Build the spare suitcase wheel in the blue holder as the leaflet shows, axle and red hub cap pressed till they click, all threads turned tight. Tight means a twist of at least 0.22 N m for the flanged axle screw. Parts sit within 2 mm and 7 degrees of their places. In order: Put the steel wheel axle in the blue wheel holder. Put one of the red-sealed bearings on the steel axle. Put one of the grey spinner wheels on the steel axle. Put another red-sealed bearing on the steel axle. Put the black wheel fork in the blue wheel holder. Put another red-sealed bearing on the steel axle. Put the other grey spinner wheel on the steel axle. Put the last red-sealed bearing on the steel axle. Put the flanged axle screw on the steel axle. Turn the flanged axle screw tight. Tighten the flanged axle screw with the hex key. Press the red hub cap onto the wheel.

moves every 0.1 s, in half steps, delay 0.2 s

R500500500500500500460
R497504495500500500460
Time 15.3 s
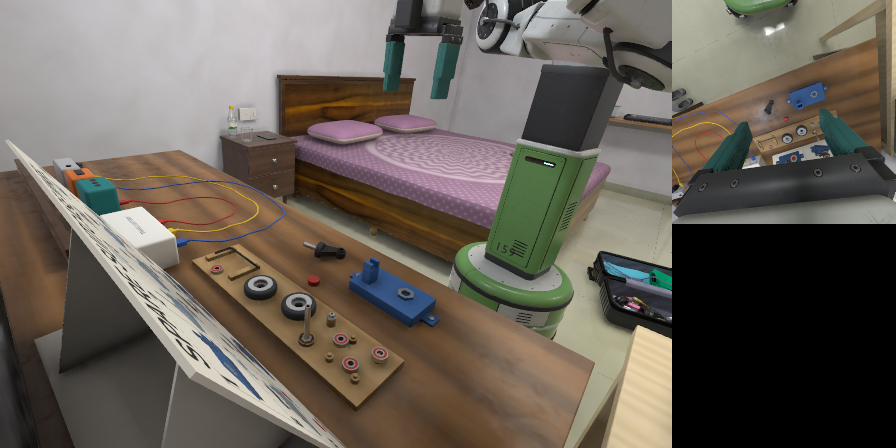C526 R533512397500600500559500419094e599489364

R492508487500500500460
R481520469500500500460
R468532450500500500460e506502500
R459542437500500500461e504492499
R456546427e498496499
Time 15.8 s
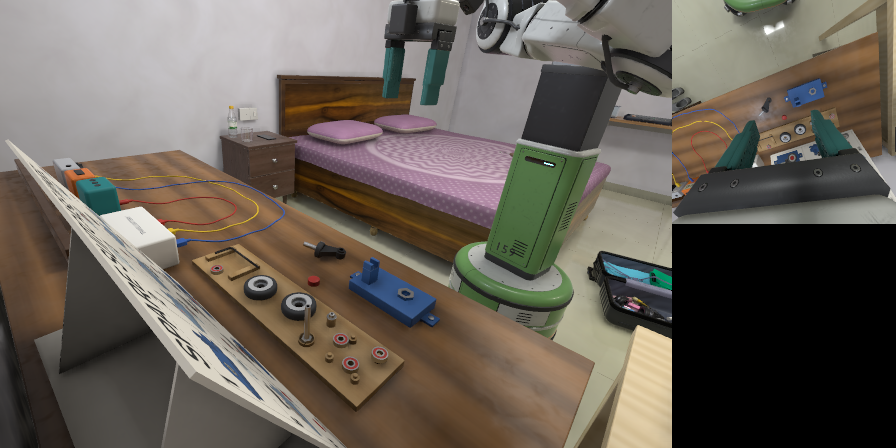C526 R529515393500600500558500419068e599490364

R452550422e487508500
R450552421e484500499
R451552423e475498498
R452550422e475502498
R451552423e469500498
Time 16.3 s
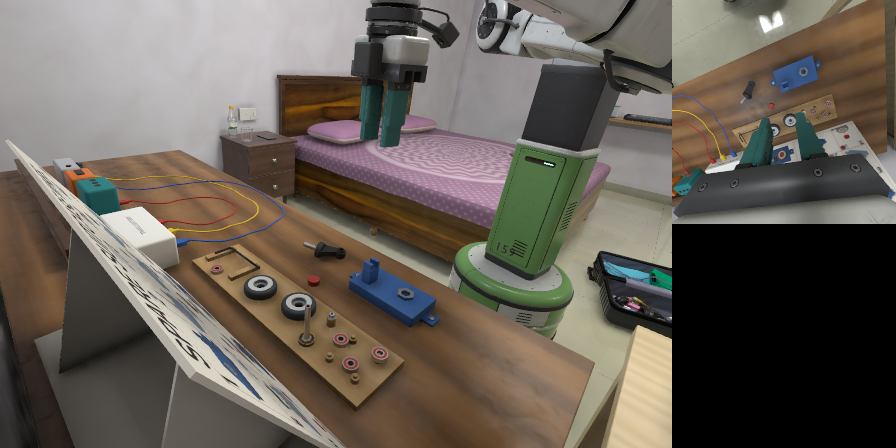C526 R517529373501600501559500419034e597490364

R451554423e460504500
R452560426e457518503
R457566432e456522505
R463574440
R466582447
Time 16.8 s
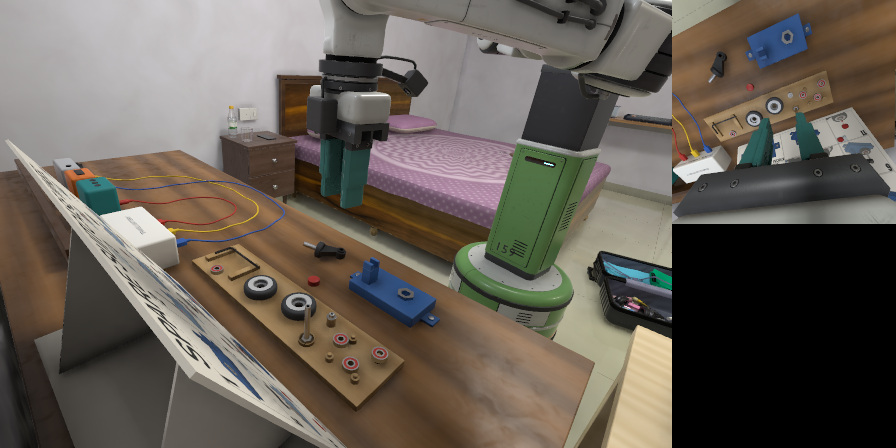C526 R505544352501600501558500419034e587492364

R473586460497500501500
R481586473
R490570486
R496546494
R498524499
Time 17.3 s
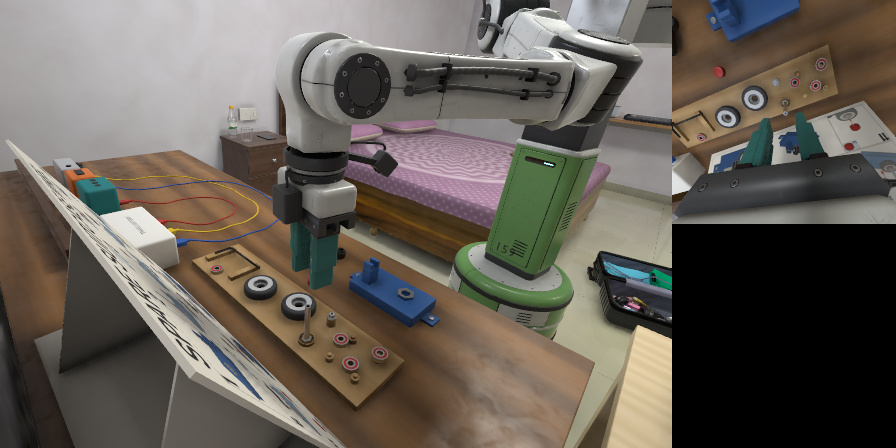C526 R498568341501600500558500419034e576503367

hold
hold
hold
hold
hold
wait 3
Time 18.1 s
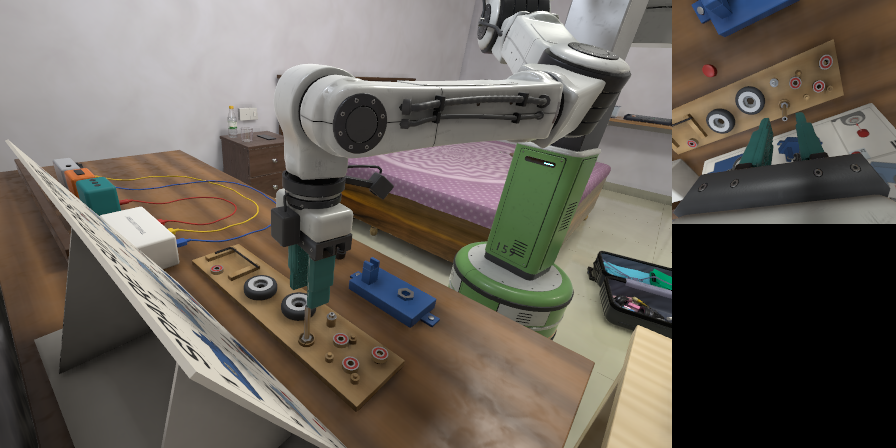C526 R498571341500600500558500419034e576505368

R499506497500500500492
R499516497
R500522500
R501524498
R501524498
R500524500
R500522500
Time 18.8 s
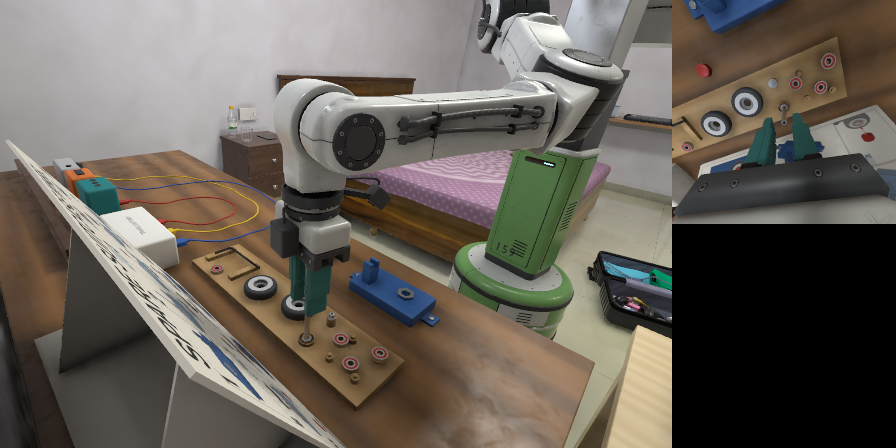C526 R497576341500600500558500419026e574508369

R500518500
hold
hold
R502500501499500502474
hold
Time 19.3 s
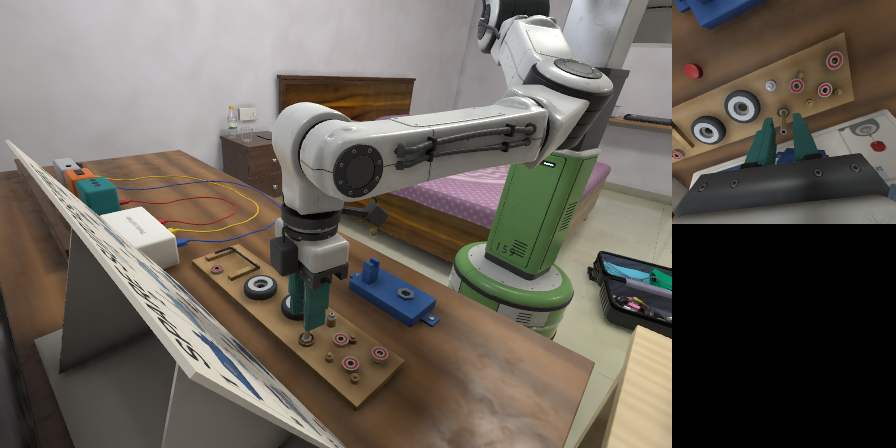C526 R497580341500600500558500419026e574509369

R500500500500500500500
hold
hold
hold
hold
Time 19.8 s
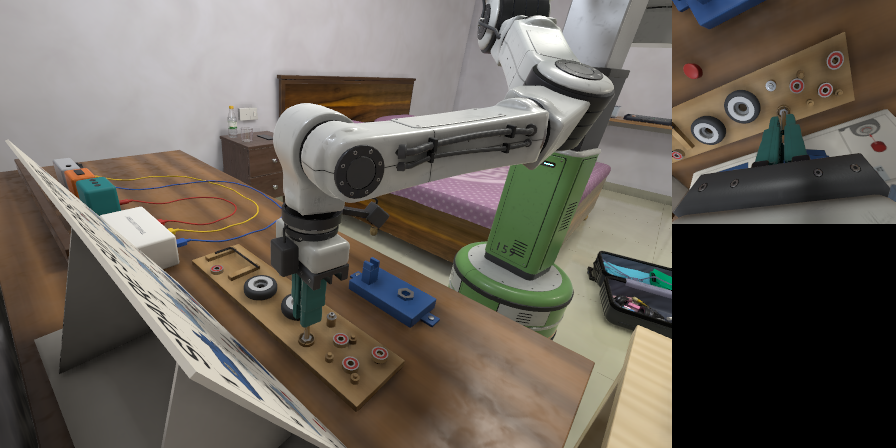C526 R497580341500600500558500419007e574510369

hold
R499488502
R503474503
R516458509
R529450520
R552458535e566488490
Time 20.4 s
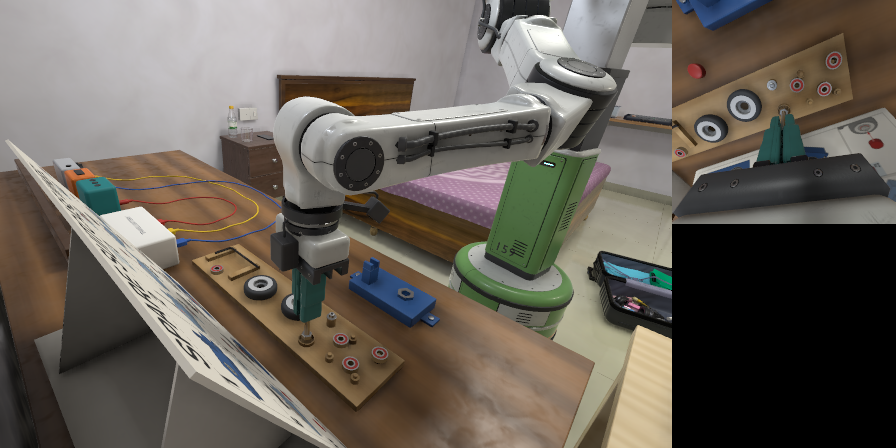C526 R497578341500600500558500419007e575509369

R571474548e582500495
R581490555503498499500e592510502
R582498558e587516509
R582502558e588514513
R581504555e584514519
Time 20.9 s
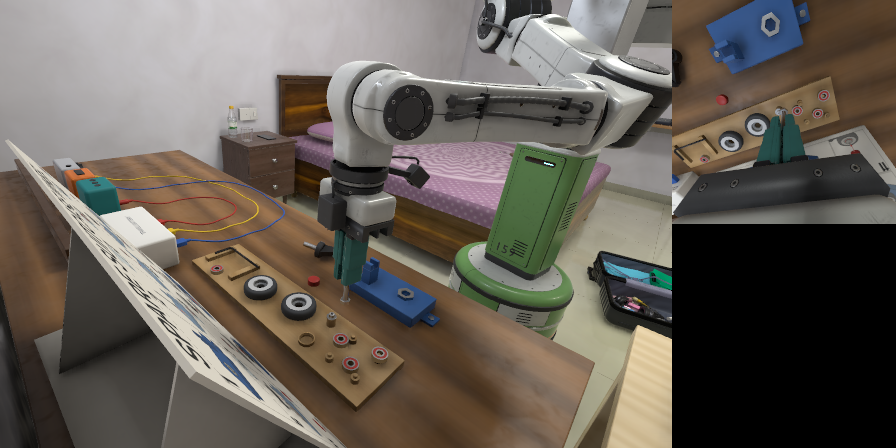C526 R512569351499600499559500419007e594508367

R576504552e577512521
R564502543e565510521
R546504534e545508517
R529502522e528504511
R513500511500498500500e513500504
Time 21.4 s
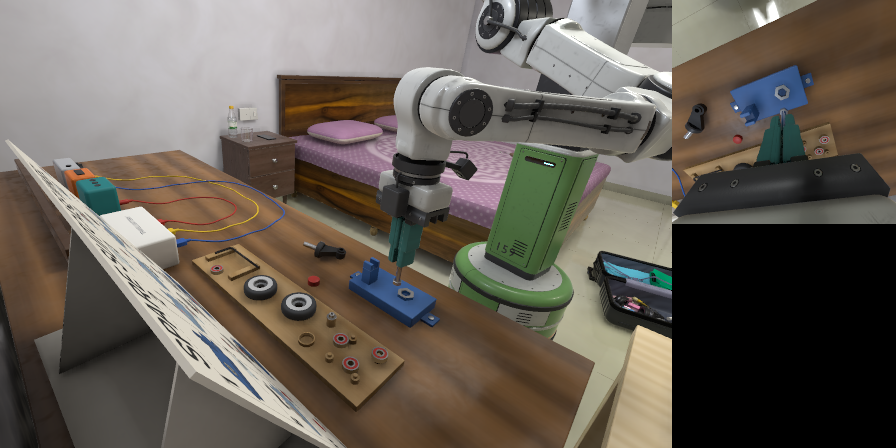C526 R532570364500600499559500419007e615511372

R504500501500498500500
hold
hold
hold
hold
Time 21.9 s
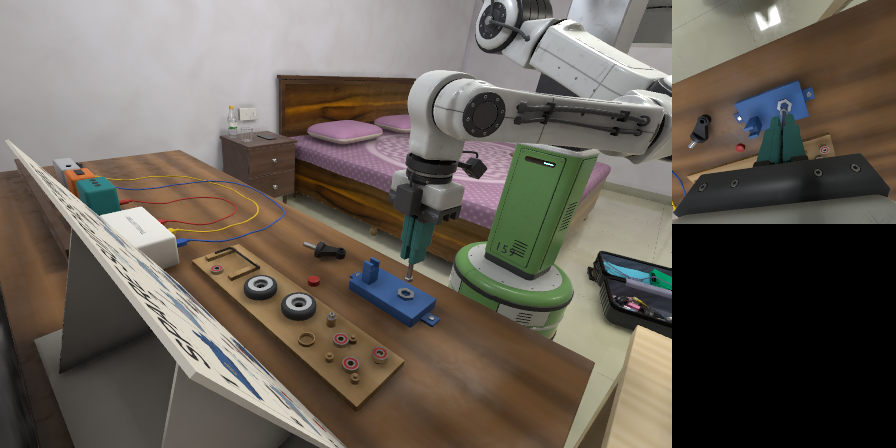C526 R536570367500600500560500420007e619511373

hold
R500510500500502500500
R500522500500504500500
R501528498500504500500
R501526498500504500500
R500520500
R498514499
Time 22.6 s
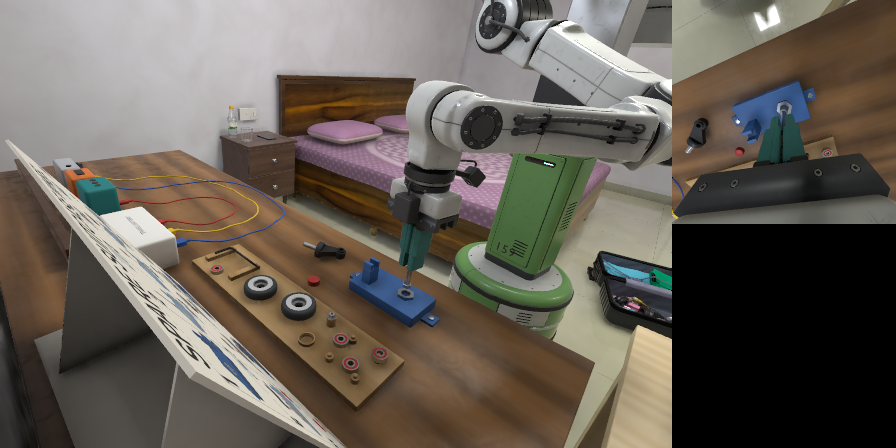C526 R536575367500600500558500418007e619514374

hold
R500502500
hold
hold
R500504500
R500510500
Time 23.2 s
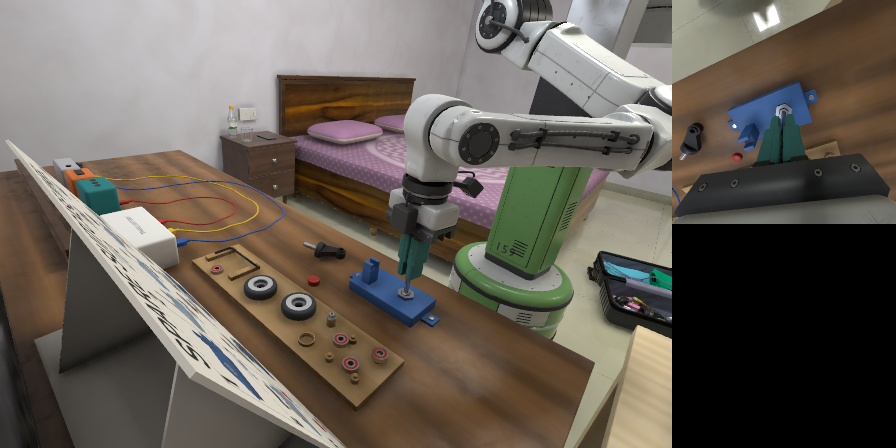C526 R536578366500600500557500418007e618515375

R500514500
R500518500
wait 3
R500508500
R500504500
R500498500
R500494500
hold
hold
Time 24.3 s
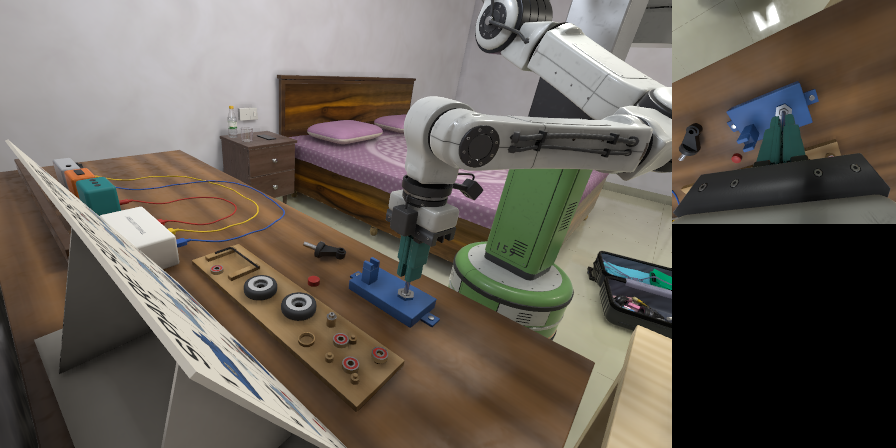C526 R536578366500600500557500418007e619516375

R500496500
R500498500500500500523
hold
hold
hold
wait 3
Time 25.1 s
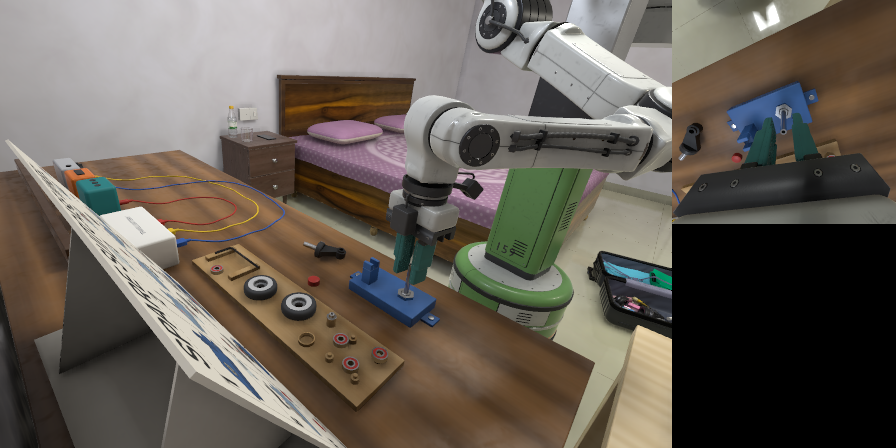C526 R536578366499600500557500418030e619515375

hold
R500488500500500500503
R499472497
R492454480
R483446461
R471464432e462464475
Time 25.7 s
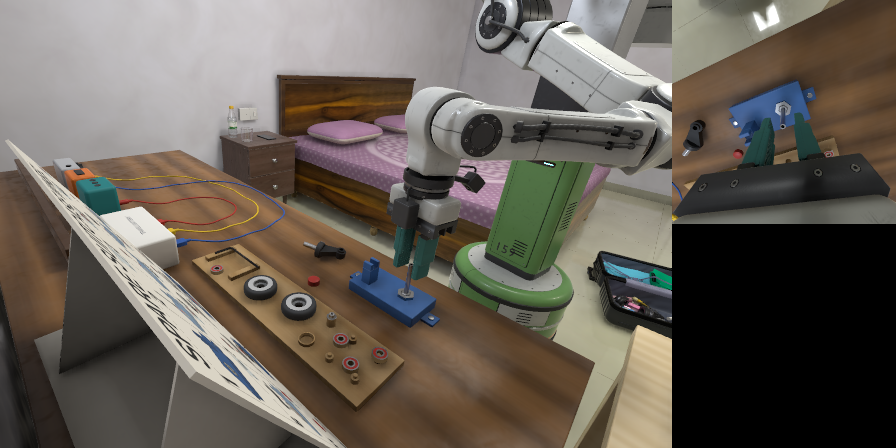C526 R536574366499600500557500418030e619514375

R462490410
R458512402
R458526407
R466544422
R475556440
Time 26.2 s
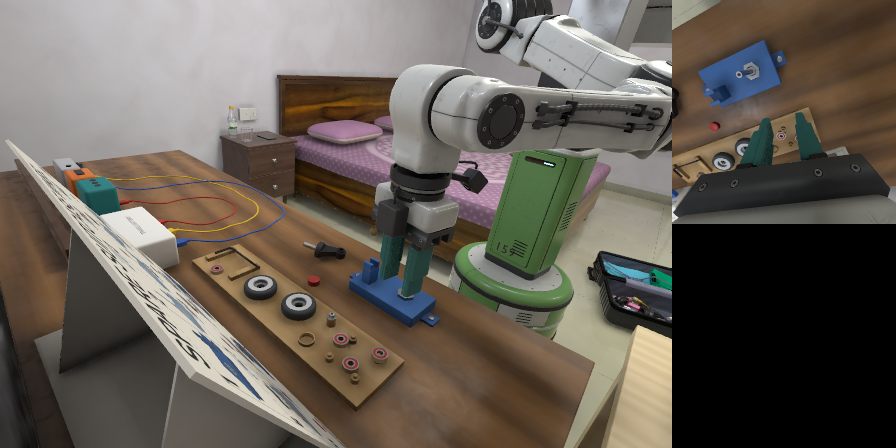C526 R527570345500600501557501418033e608508369

R486552464
R494538486
R501520498e498500499
Re501496498
hold
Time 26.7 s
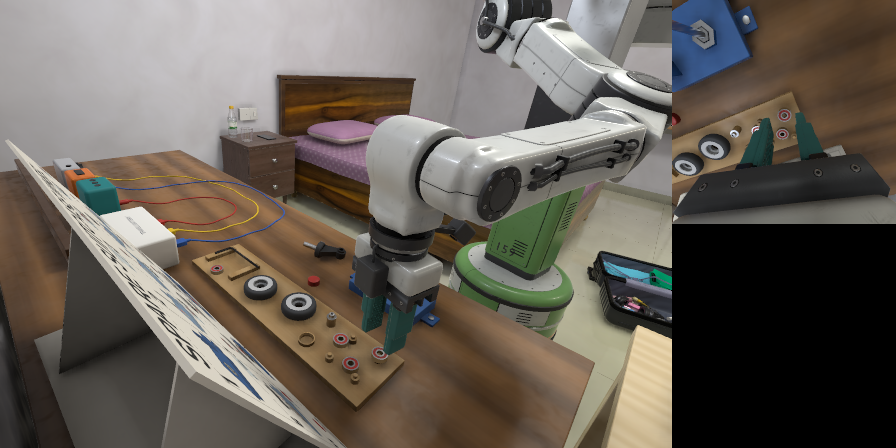C526 R522582334500600501557501418033e596511369

hold
R500508500
R500514500
R500522500
R500524500
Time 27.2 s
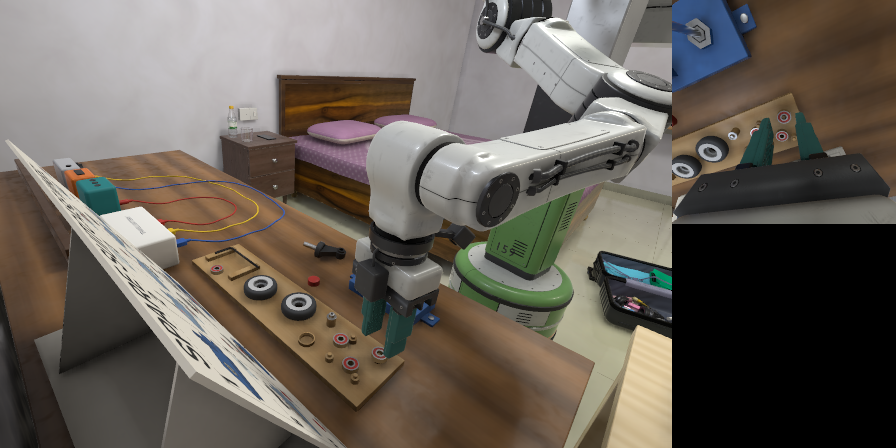C526 R522583334500600500557500418033e596511369

R500522500
R500516500
R500508500
hold
hold
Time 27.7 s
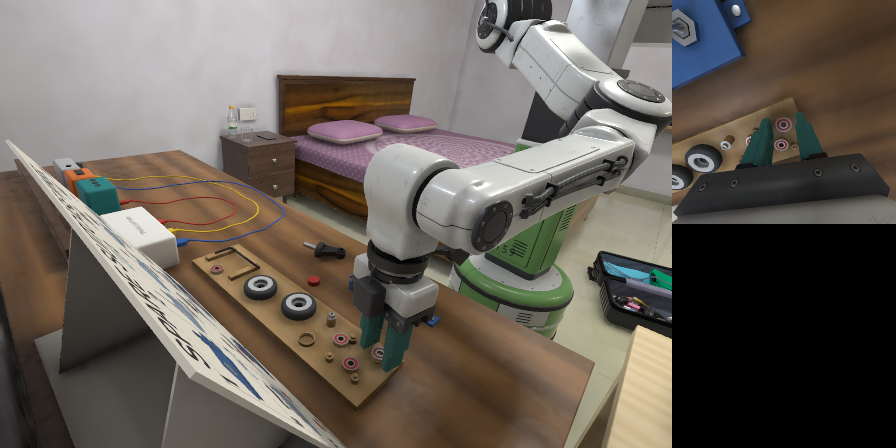C526 R522588334500600500557500418033e595514370

R500500500500502500467
hold
hold
hold
hold
hold
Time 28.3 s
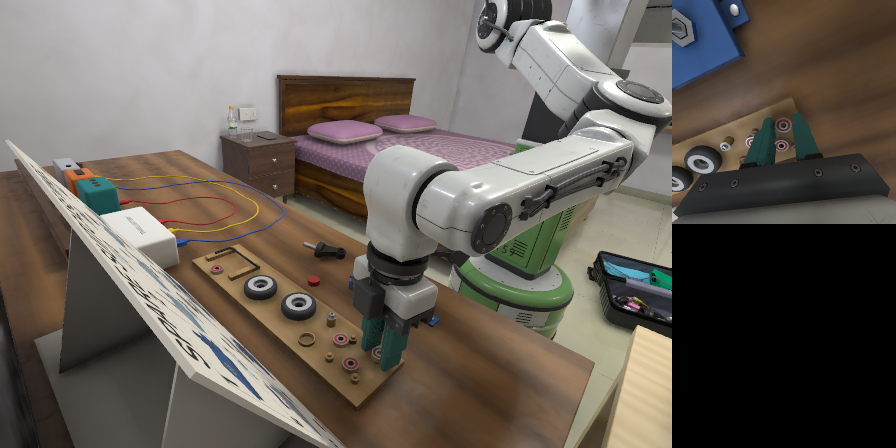C526 R522588334500600500557500418023e595514370

hold
hold
R499488502
R501476503
R501454503
R503436505500498500500
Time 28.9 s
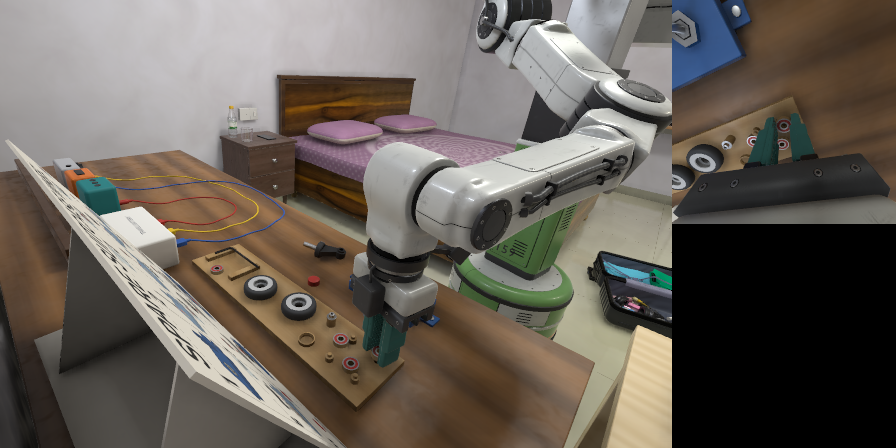C526 R522587334500600500556500417021e595514370

R508422520e525464489
R516420535e535462490
R526436557501498498500e547476498
R531458575e553492506
R536478585502498501500e553506513
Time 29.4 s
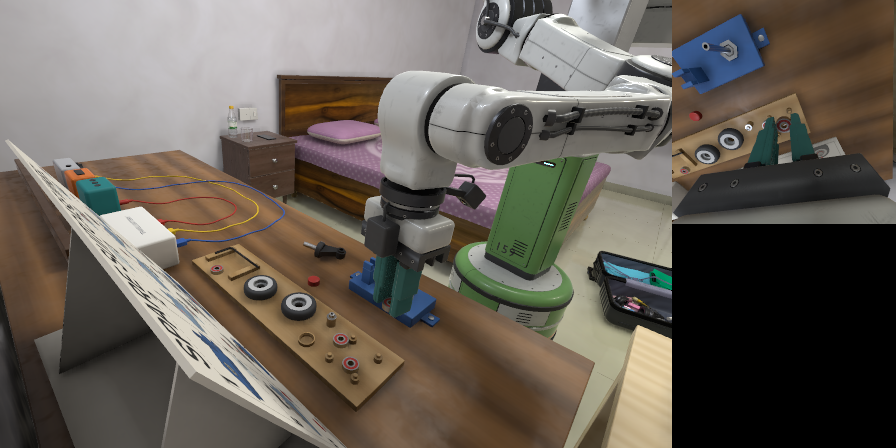C526 R525569339500600499557500418021e601506368

R537492587502496501500e553514517
R535502582e545516517
R529504572e535514515
R522504551e524510512
R513502531
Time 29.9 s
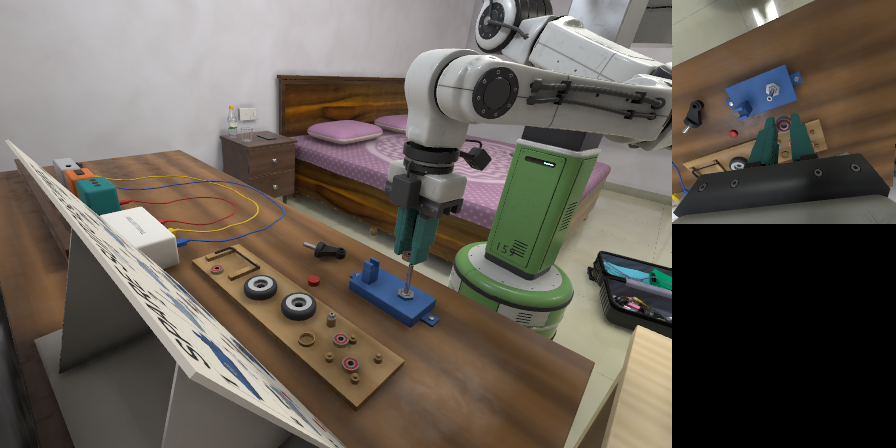C526 R534565361499600499559500419021e615507371

R506502514
R503500505
hold
hold
hold
hold
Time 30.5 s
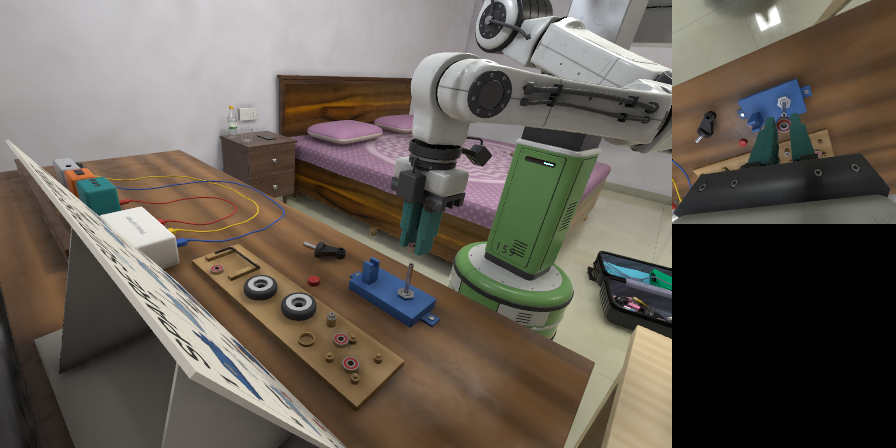C526 R536565367500600500559500420021e619509373

hold
R500512500
R500526500498498499500
R500532500
R502528501498500499500
R502522501
R500514500
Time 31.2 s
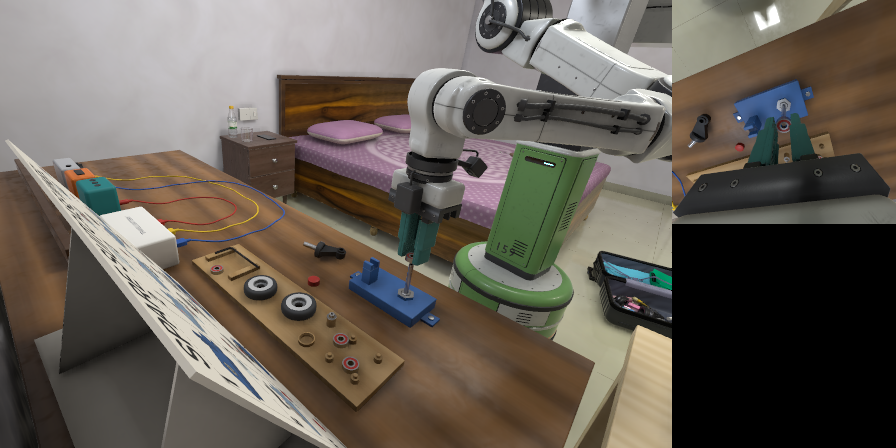C526 R536571367500600499560499420021e619512374

hold
hold
hold
R499508502
R500518500
R500532500
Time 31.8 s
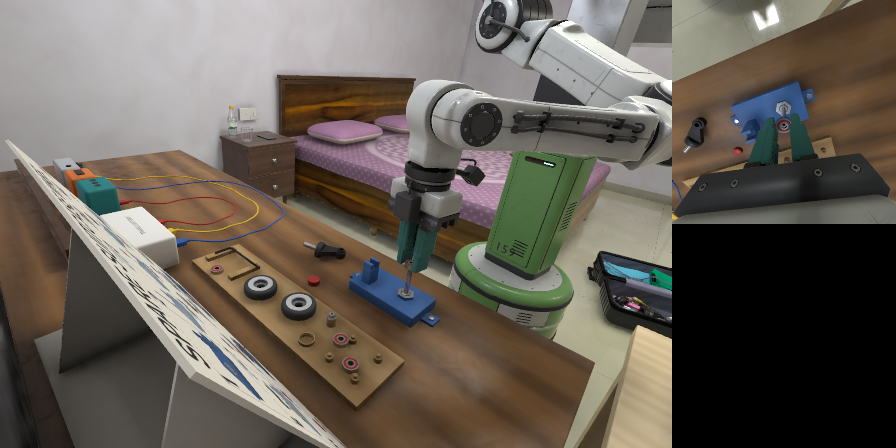C526 R536573367500600499560499420021e619513374

R500540500
R500542500
R500538500e499512504
R500526500
R500514500
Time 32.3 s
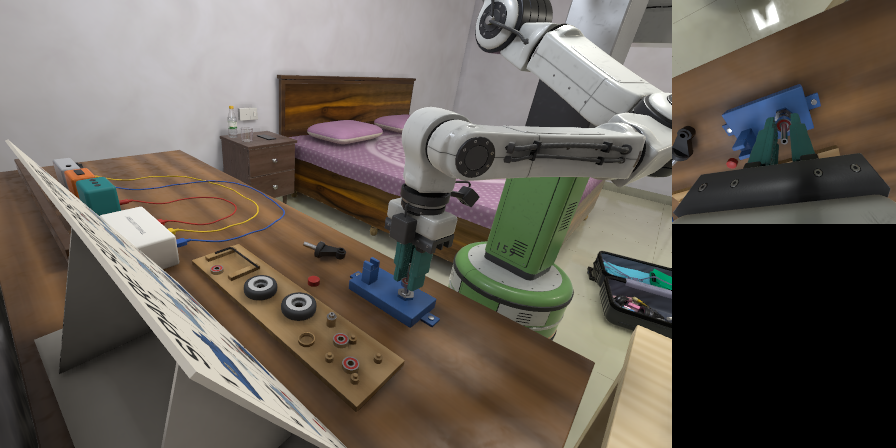C526 R536583367500600499560499420021e619518376

R500506500
R500502500
hold
hold
R500500500500500500510
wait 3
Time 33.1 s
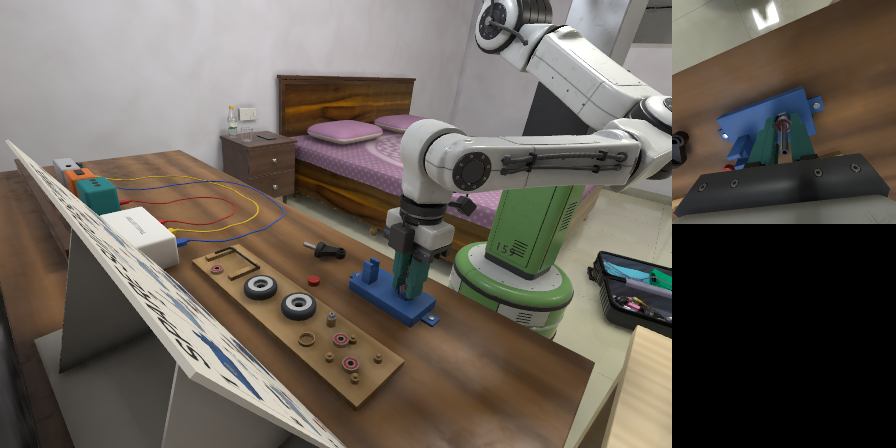C526 R536586367500600499560499420021e618519376

hold
R500500500
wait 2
R500488500500500500540
R500474500
R500450500
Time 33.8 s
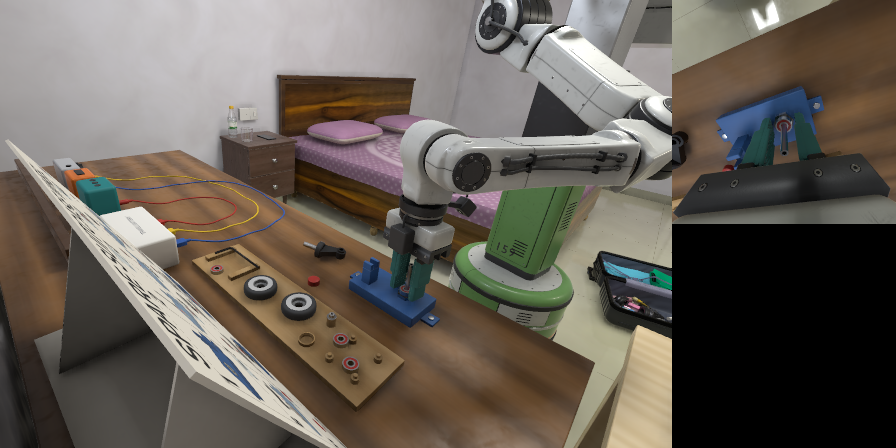C526 R536586367500600499560499420031e618519376

R496430501
R472428495500502500500
R445440487
R421466483500504500500e421474471
R408488479500504500500e407480475
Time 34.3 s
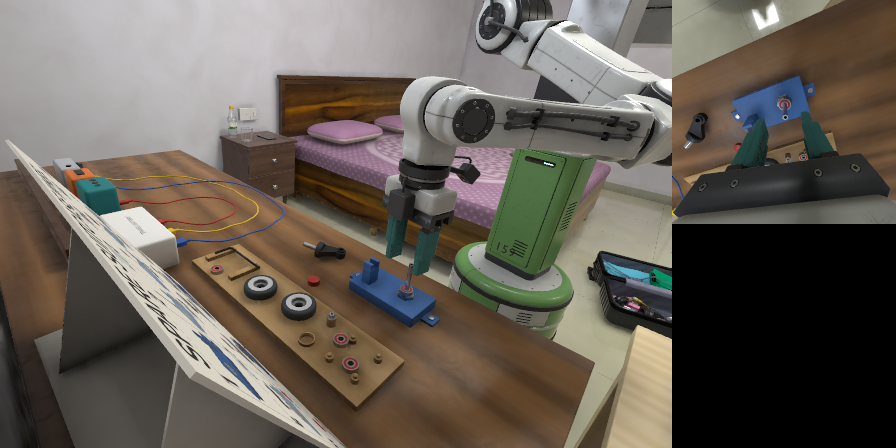C526 R530569365500600499559499419056e613512372

R402502479500506500500
R402508477500506500500
R404520478500506500500
R409532477499506502500
R426546483499504502500
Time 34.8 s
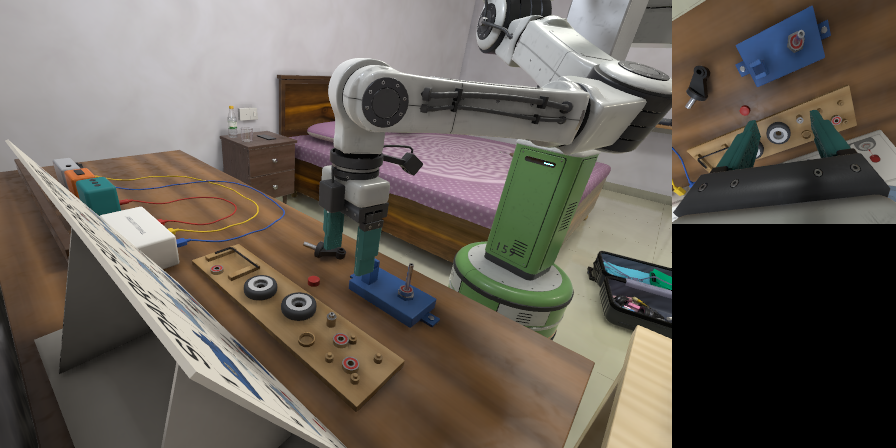C526 R508569360501600500555499417071e592509368

R447556487499504502500e443514513
R473550493
R491532495
R501516498
R502506501
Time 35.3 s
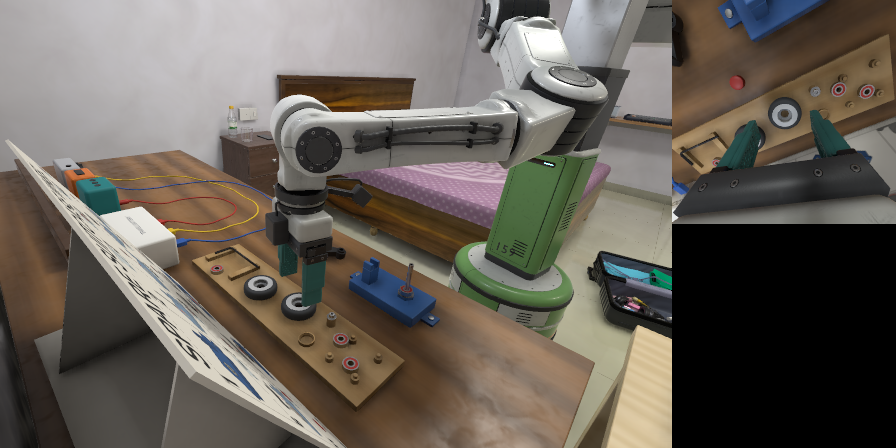C526 R493581357500600500552500415071e574512370

hold
hold
R500508500500502500500
R500518500500504500500
R500526500500504500500
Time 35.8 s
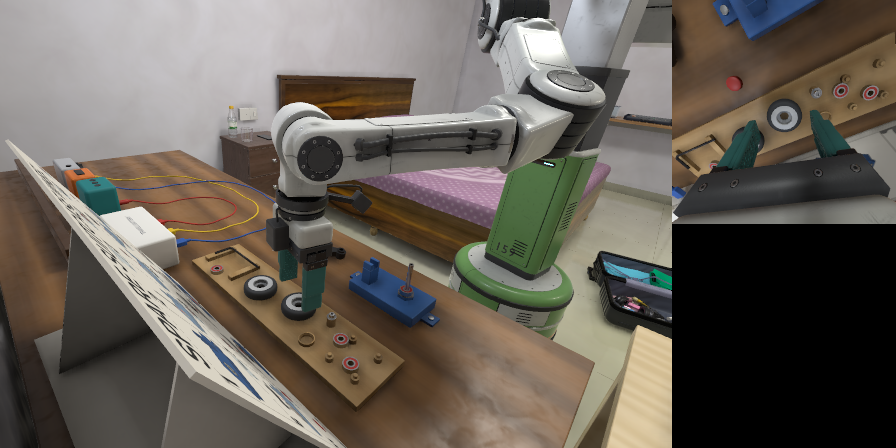C526 R493582357500600500552500415071e574513371

R500526500500504500500
R500524500
R500518500
R502510501
hold
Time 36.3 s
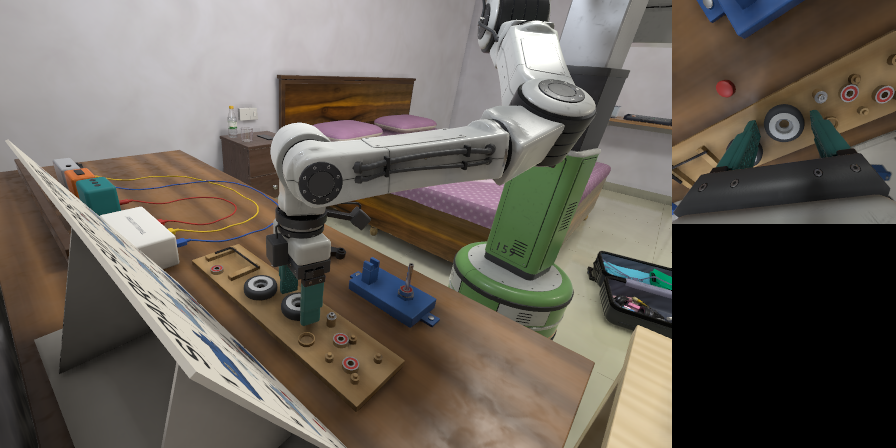C526 R493589357500600500550500413071e573516372

hold
R500498500500500500460
R500498500500500500460
R500498500500500500460
hold
R500500500500500500460
R500500500500500500460
R500500500500500500490
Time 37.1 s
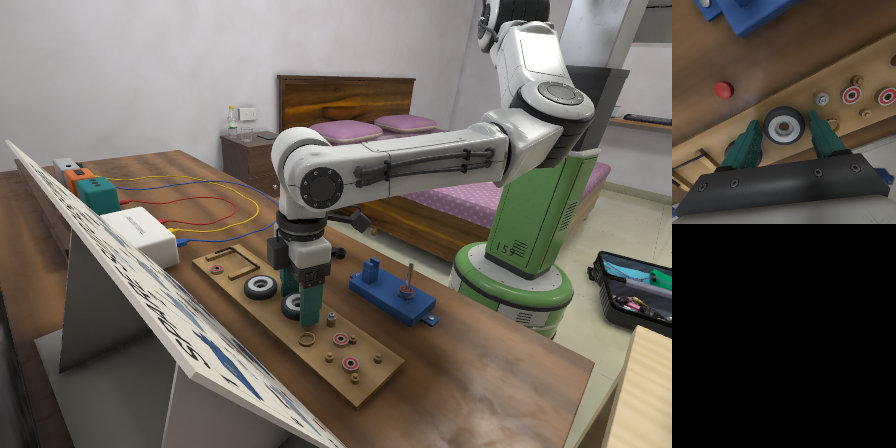C526 R493590357500600500550500413060e573516372

R500500500500500500490
R500500500500500500490
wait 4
R500488500
R500472500
R504446501
R513428504500498500500e521464481
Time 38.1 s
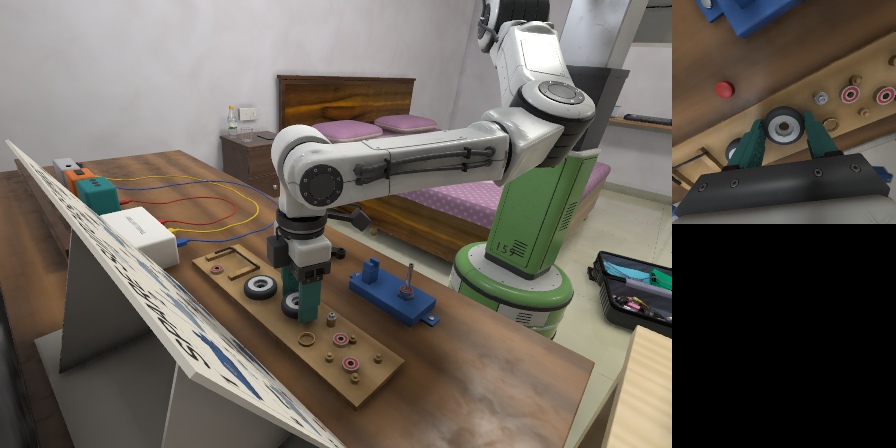C526 R493587357500600500550500413054e573515372

R539422510500494500500e545464479
R565430514501492498500e569474482
R584454519503492499500e587490490
R598478523503494499500e597502499
R603494525500494500500e604508508
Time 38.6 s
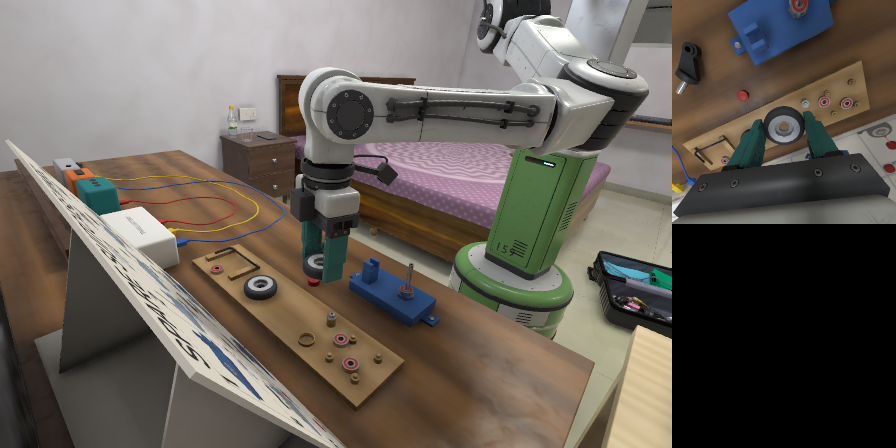C526 R503570359500600499553500415054e583509368

R603500525500492500500
R597504525501492498500
R586504521503494499500
R562504516
R539502510501498498500
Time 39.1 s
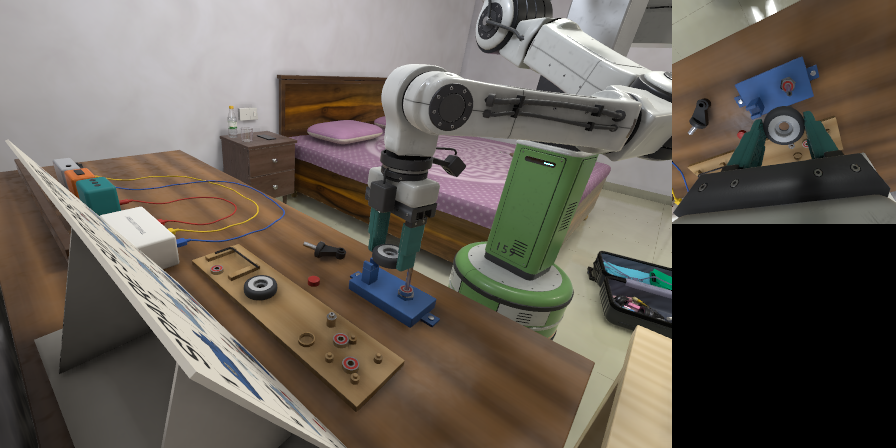C526 R531569365500600499559500419054e614511372

R517500505
hold
hold
R500500500
R500502500
R500512500499500502500
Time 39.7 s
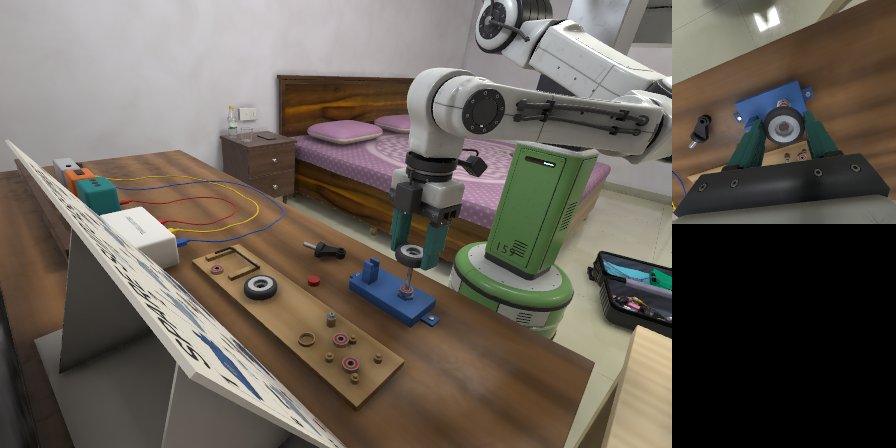C526 R536570367500600500559499420054e618512374

R502526501e504508506
R502542501
R500552500
R499552502
R500542500
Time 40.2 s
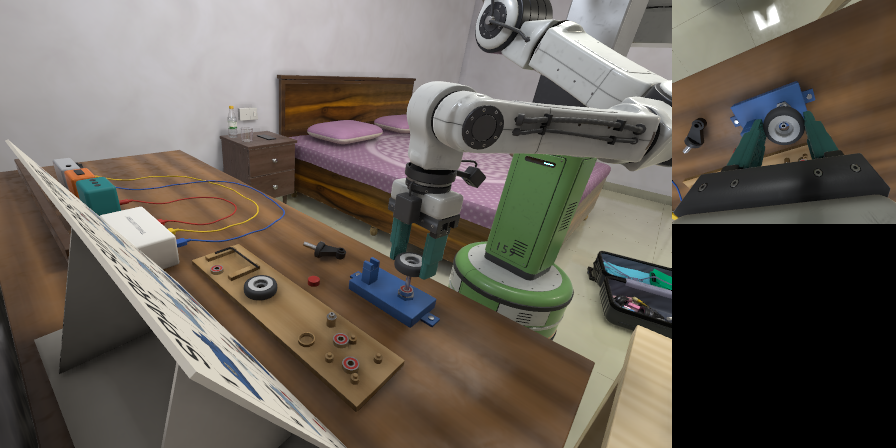C526 R537575367500600499560500420054e619514375

R500528500
R500518500
hold
hold
hold
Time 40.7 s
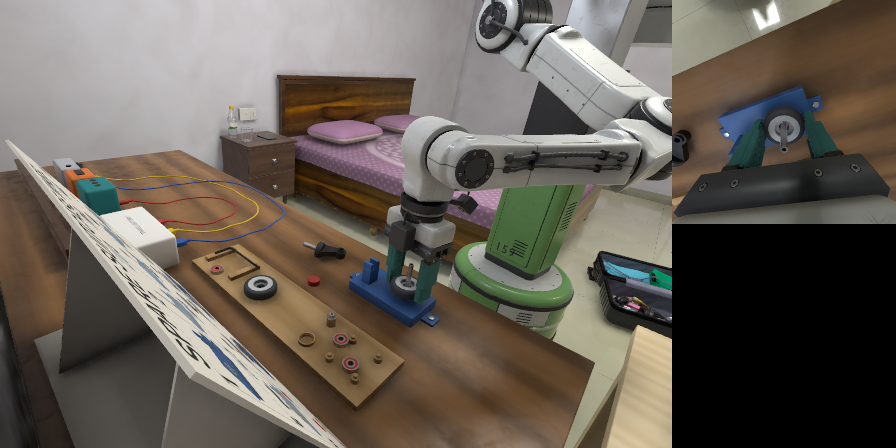C526 R536585367500600499559500420054e619519377

R500500500500500500511
hold
hold
hold
hold
hold
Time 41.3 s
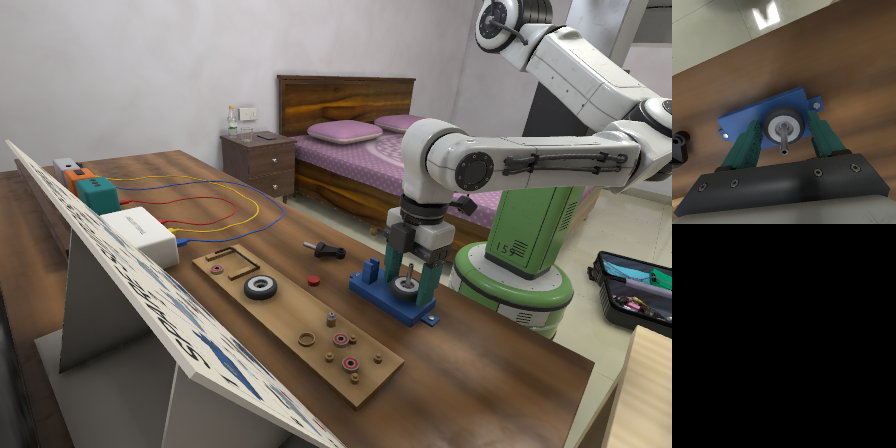C526 R536586367500600499559500420065e619519377

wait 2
R500488500500500500468
R500470500
R500444500e502470486
R493426502e496460480
R464430507500498500500
R429448511500496500500
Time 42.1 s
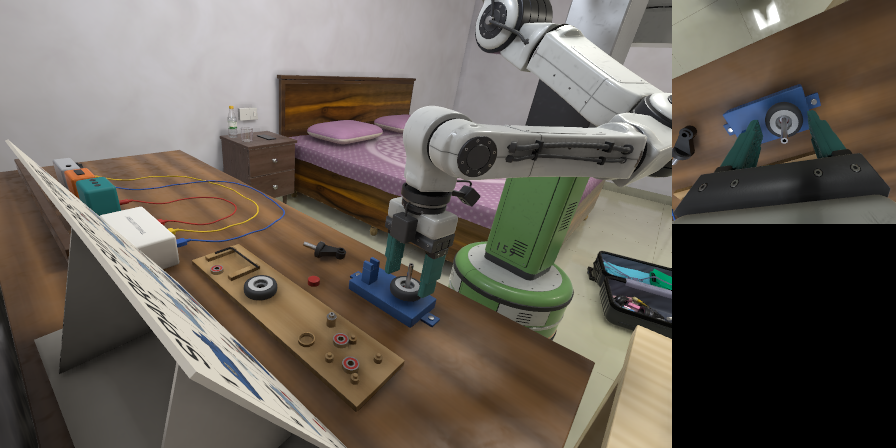C526 R536579367499600499559500420060e619516376

R407472514500496500500
R399490514500496500500
R394498516500496500500
R394500516500494500500e394492491
R394500516500494500500e396490498
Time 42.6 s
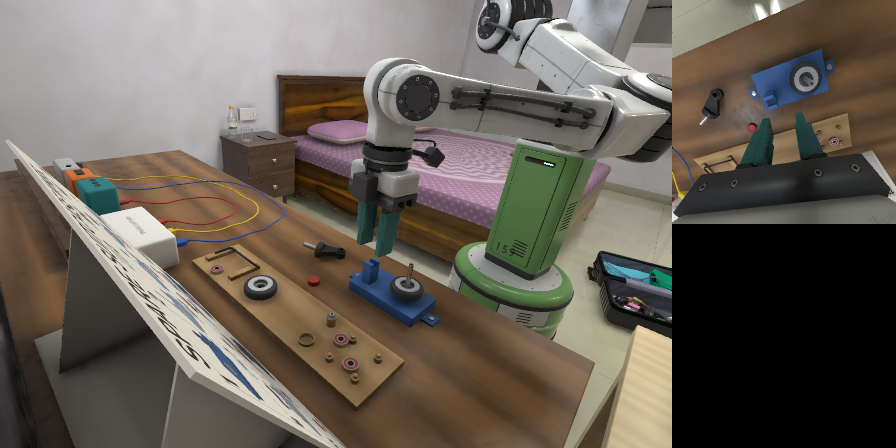C526 R518568369500600499562500421033e601512369

R393498514499496502500e395490506
R392500516499496502500e397490513
R394500516499494502500
R394504516500494500500
R395508515499494502500
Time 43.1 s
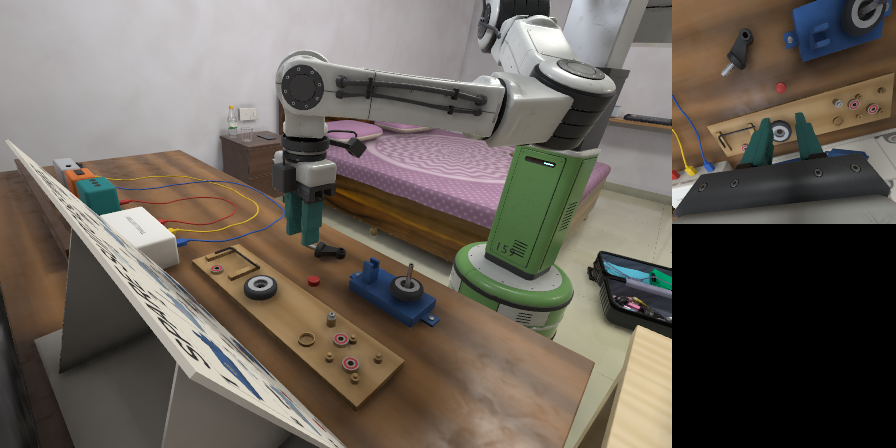C526 R489568374500600500565500424033e572509370

R396520515499494502500
R403532513499494502500
R421548510499496502500
R443560507
R470554503499498502500
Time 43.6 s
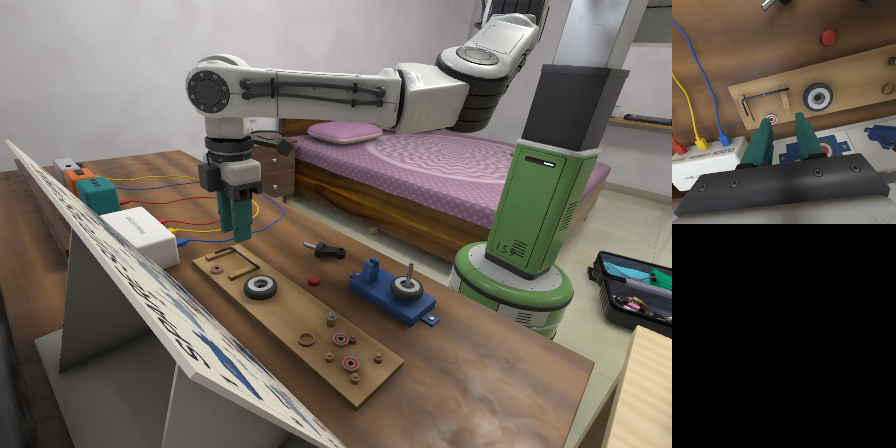C526 R461572378500600501570500428033e544508380

R490538499
R499518496497498501500
hold
hold
hold
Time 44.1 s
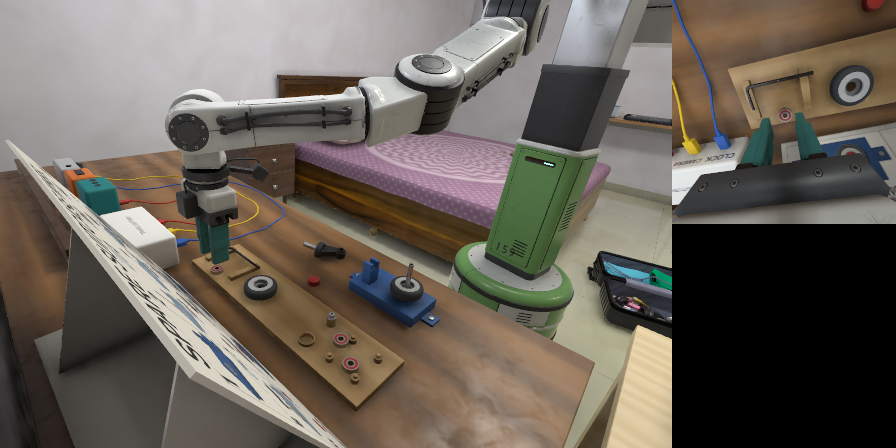C526 R454583379500600500571500430033e535511388

R503506499
R503514499500498500500
R501522498500496500500
R500524500500496500500e496504505
R502522501
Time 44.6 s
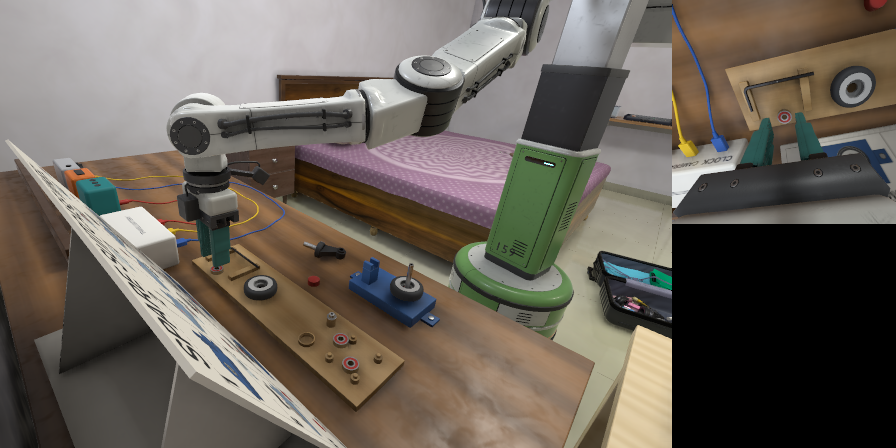C526 R454585379500600500571500430033e535512388

R501516498
R500508500
hold
hold
R500500500500498500467
